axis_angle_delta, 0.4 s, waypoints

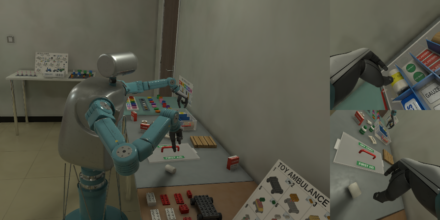R 467 -166 932, 16 4 -99, 34 94 9, 41, tips 15 9 125, 15 87 126, 6 44 73. L 544 656 892, 1 0 -100, -98 -21 -1, 12, tips 15 -28 124, 15 -66 126, 6 -43 74. Base. Camera 376 -1345 1482, 2 95 -30, 100 0 7

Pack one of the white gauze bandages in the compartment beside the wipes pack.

right position: -0.9 0.0 -2.9; rotation: -0.03 -0.25 0.97 25.5; gripper: 4.2; thumb: 0.0 -0.2 0.0; index: 0.0 -0.1 0.0; middle: 0.0 0.0 0.1
left position: 0.0 0.0 0.0; gripper: 1.2; thumb: 0.0 0.0 0.0; index: 0.0 0.0 0.0; middle: 0.0 0.0 0.0
base: 0.0 0.0 0.0
